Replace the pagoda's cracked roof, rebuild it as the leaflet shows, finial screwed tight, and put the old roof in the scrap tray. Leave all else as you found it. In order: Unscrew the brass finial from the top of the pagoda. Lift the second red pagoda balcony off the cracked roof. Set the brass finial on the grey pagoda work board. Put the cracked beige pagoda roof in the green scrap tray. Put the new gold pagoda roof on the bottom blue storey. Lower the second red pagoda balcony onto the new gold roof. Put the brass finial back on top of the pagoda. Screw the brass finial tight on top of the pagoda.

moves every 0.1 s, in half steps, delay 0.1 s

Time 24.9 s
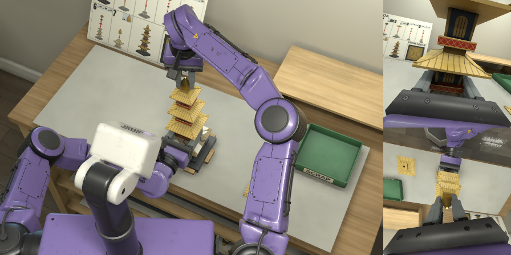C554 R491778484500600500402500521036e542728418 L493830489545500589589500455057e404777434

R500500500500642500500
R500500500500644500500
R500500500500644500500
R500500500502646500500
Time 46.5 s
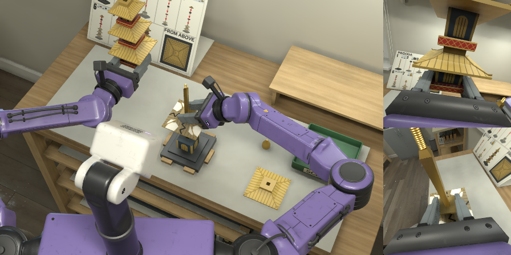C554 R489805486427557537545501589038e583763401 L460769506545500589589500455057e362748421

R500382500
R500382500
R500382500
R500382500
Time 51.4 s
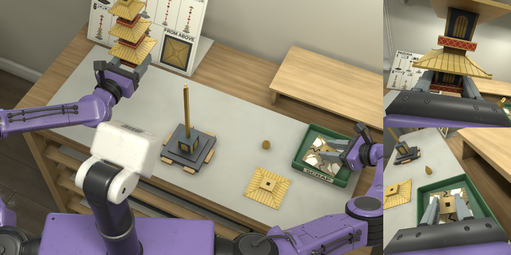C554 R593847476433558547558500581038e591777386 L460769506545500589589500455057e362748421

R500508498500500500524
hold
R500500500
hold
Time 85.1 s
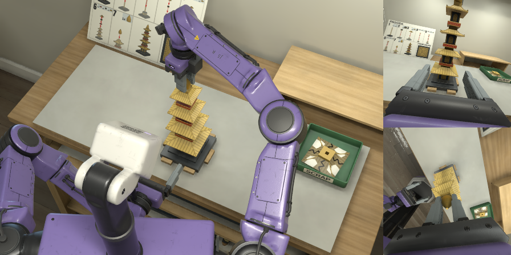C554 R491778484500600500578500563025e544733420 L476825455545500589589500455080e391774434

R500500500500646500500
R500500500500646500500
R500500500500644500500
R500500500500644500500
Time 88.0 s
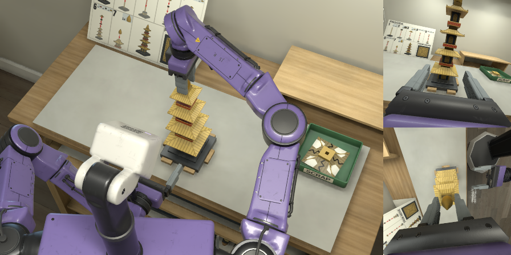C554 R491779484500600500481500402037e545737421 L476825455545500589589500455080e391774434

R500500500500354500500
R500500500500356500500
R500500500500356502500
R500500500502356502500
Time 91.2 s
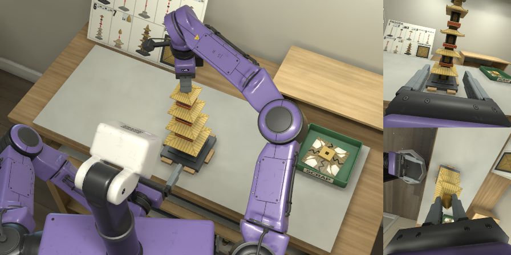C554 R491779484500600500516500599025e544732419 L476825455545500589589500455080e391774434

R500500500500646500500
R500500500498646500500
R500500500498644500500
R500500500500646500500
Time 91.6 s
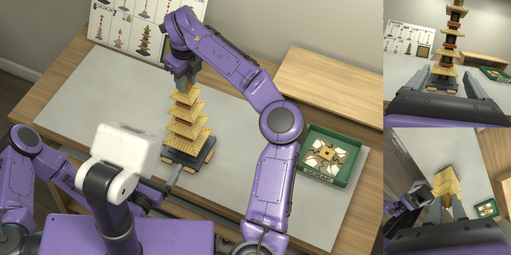C554 R491779484500600500584500554025e544733420 L476825455545500589589500455080e391774434

R500500500500646500500
R500500500500646500500
R500500500500644500500
R500500500500644500500
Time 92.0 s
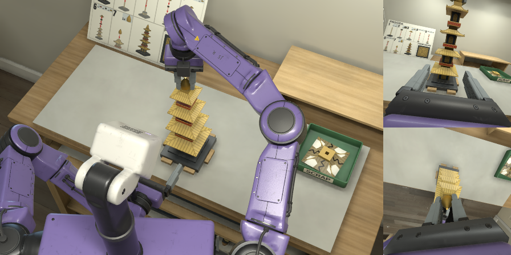C554 R491779484500600500597500474025e544734420 L476825455545500589589500455080e391774434

R500500500500646500500
R500500500500646500500
R500500500500646500500
R500500500500644500500
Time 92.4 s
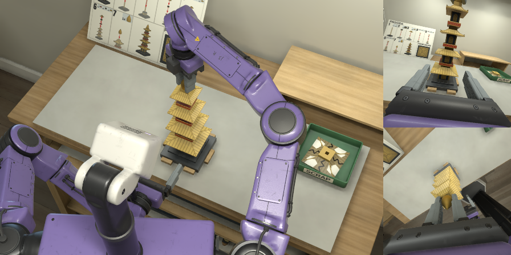C554 R491779484500600500545500411025e544736421 L476825455545500589589500455080e391774434

R500500500500644500500
R500500500500644500500
R500500500500646500500
R500500500500646500500
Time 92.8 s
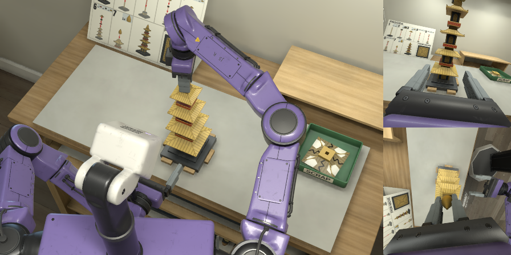C554 R491779484500600500465500406025e545737421 L476825455545500589589500455080e391774434

R500500500500646500500
R500500500500638500500e503520506
R500500500500598500500
R500500500500554500500
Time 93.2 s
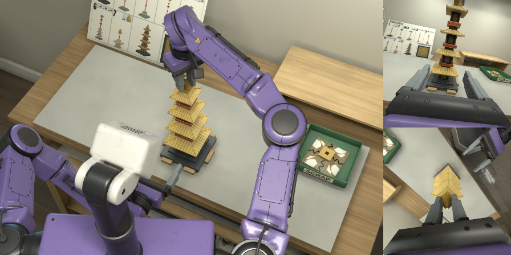C554 R491779484500600500408500462025e545740422 L476825456545500589589500455080e391774434

hold
hold
hold
hold
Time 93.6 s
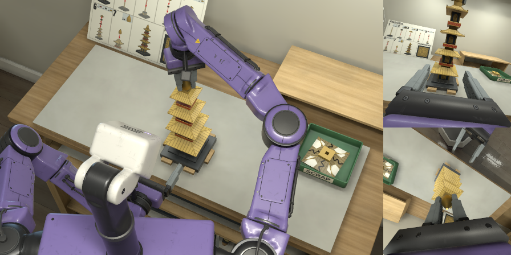C554 R491779484500600500403500476025e545740422 L476825455545500589589500455080e391774434

R500500500500454500511
R500500500500406500500
R500500500500368500500
R500498498500358500500
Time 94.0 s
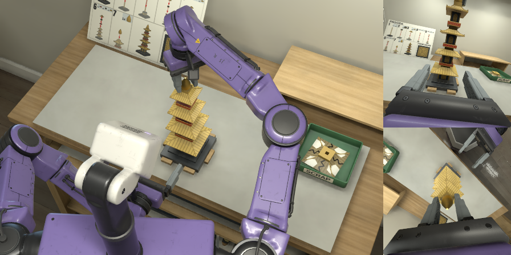C554 R491779484500600500420500440036e545739422 L476825456545500589589500455080e391774434

R500500498500356500500
R500500498500354500500
R500500500500354500500
R500500500500354500500
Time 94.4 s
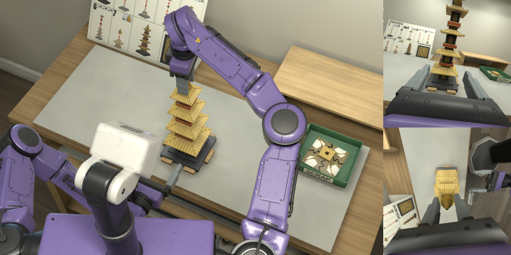C554 R491779484500600500491500400036e545737421 L476825455545500589589500455080e391774434

R500500500500356500500
R500498500500356500500
R500498500500356500500
R500500500500354500500
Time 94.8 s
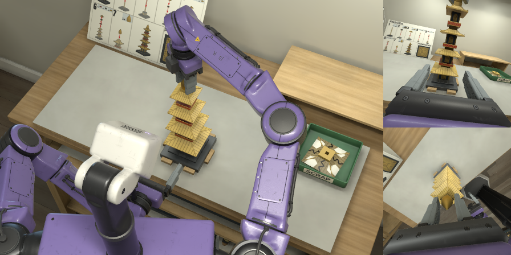C554 R491779484500600500568500427036e544735421 L476825455545500589589500455080e391774434

R500500500500354500500
R500500500500354502500
R500500500500356502500
R500500500500356502500
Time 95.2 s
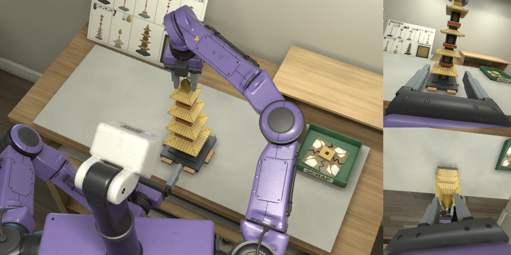C554 R491779484500600499600500502036e544733420 L476825455545500589589500455080e391774434

R502498500502356500500
R502498500502354500500
R500498500500354500500
R500500500500354500500
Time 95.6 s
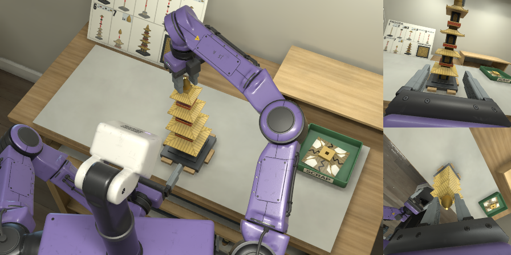C554 R491779484500600500566500575036e544732419 L476825455545500589589500455080e391774434

R500500500500356500500
R500500500500356500500
R500500500500356500500
R500500498500354500500
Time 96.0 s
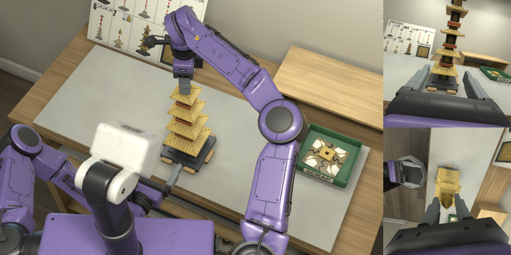C554 R491779484500600500489500599036e543731419 L476825456545500589589500455080e391774434

R500500498500354500500
R500500500500354500500
R500500500500356500500
R498500500500362500500
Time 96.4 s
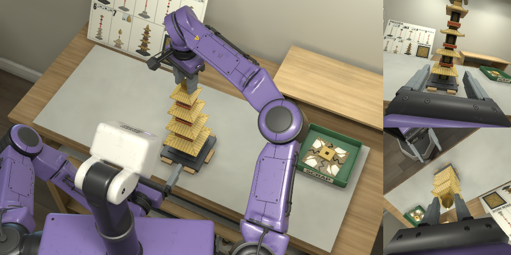C554 R491779484500600500418500558036e543730419 L476825455545500589589500455080e391774434

R498500500500402500500
R500500500500454500464
R500500500500528500500
R500500500498588500500
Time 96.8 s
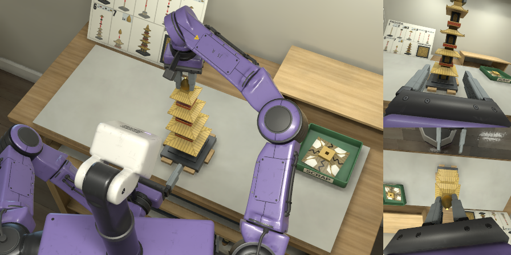C554 R491779484500600500403500524025e543730418 L476825455545500589589500455080e391774434

R500500500498626500500
R500500500500642500500
R502500500500644500500
R502500500500646500500
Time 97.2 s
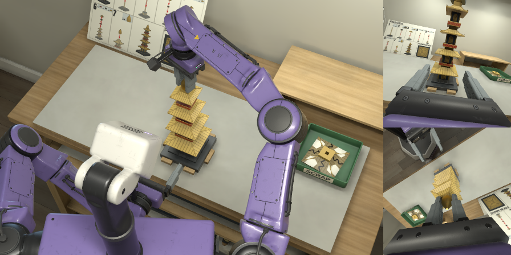C554 R491779484500600500446500584025e543730419 L476825455545500589589500455080e391774434

R502500500500644500500
R502500500500644500500e504512504
R500500500500644500500
R500500500498646500500
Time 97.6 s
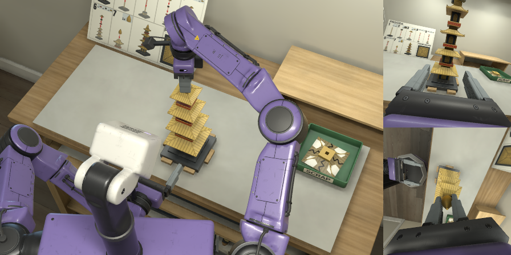C554 R491779484500600500525500597025e544732419 L476825455545500589589500455080e391774434

R500500500498646500500
R500500500498646500500
R500500500500646500500
R500500498500644500500
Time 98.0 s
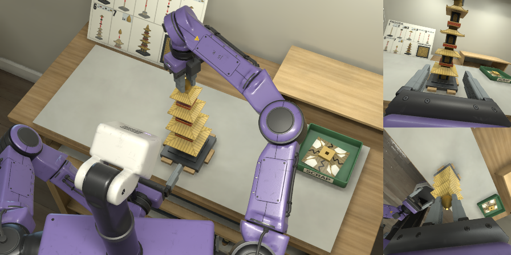C554 R491779484500600500589500546025e544733420 L476825455545500589589500455080e391774434

R500500498500644500500
R500500498500644500500
R500500500500646500500
R500500500500646500500
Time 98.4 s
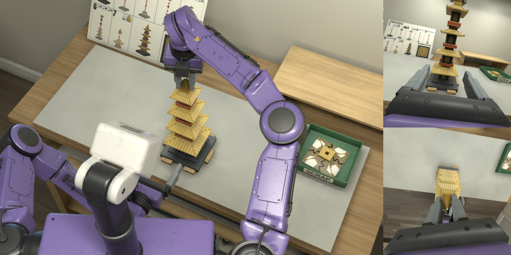C554 R491779484500600500594500465025e544734420 L476825456545500589589500455080e391774434

R500500500500646500500
R500500500500644500500
R500500500500644500500
R500500500500644500500
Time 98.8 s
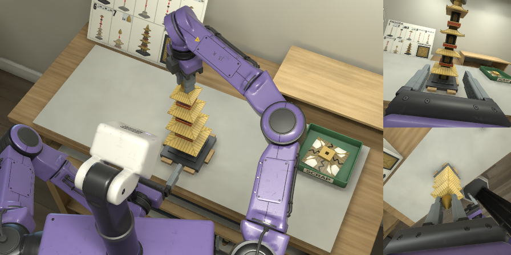C554 R491779484500600500537500407025e545736421 L476825455545500589589500455080e391774434

R500500500500646500500
R500500500500646500500
R500500500500644500500
R500500500500644500500
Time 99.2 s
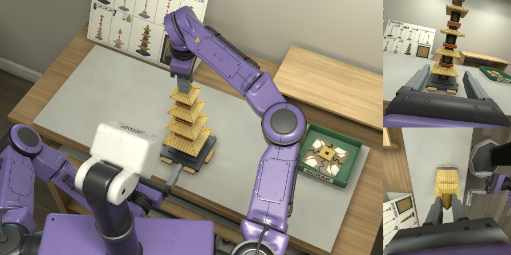C554 R491779484500600500456500410025e545737421 L476825455545500589589500455080e391774434

R500500500500644500500
R500500500500638500500
R500500500500600500500
hold
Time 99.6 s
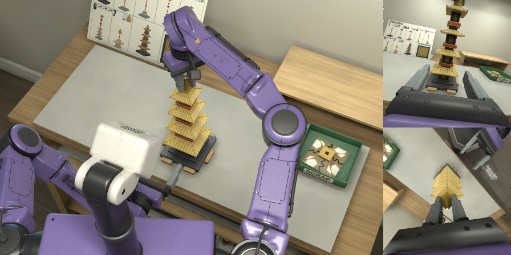C554 R491779484500600500406500467025e545739422 L476825455545500589589500455080e391774434

hold
hold
hold
R500500500500454500511
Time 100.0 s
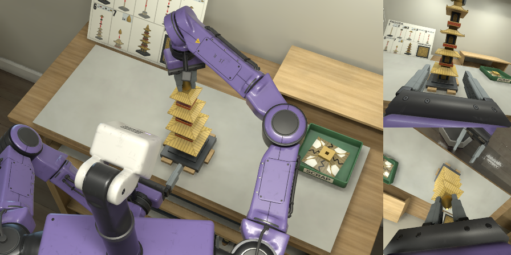C554 R491779484500600500403500474025e545739422 L476825455545500589589500455080e391774434

R500500500500408500500
R500500500500368500500
R500498498500358500500
R500498498500356500500
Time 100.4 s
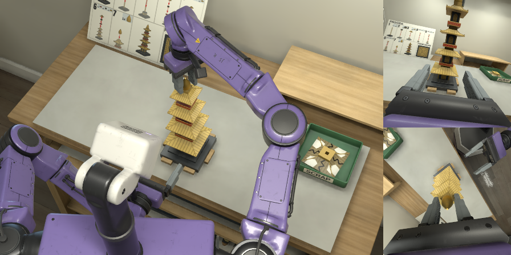C554 R491779484500600500435500424036e545738421 L476825456545500589589500455080e391774434

R500498498500356500500
R500500500500354500500
R500500500500354500500
R500500500500354500500
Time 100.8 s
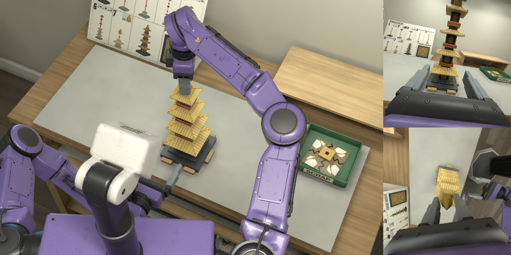C554 R491779484500600500513500401036e545736421 L476825455545500589589500455080e391774434

R500500500500356500500
R500498500500356500500
R500498500500356500500
R500498500500354500500
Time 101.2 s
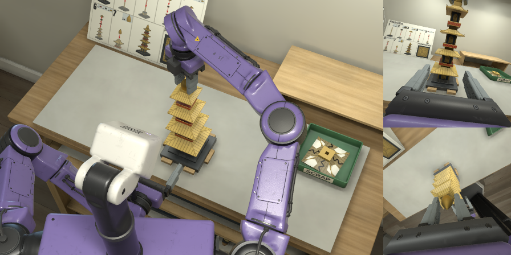C554 R491779484500600500582500443036e544734420 L476825455545500589589500455080e391774434

R500500500500354502500
R500500500500354502500
R502500500500356502500
R500498500502356500500
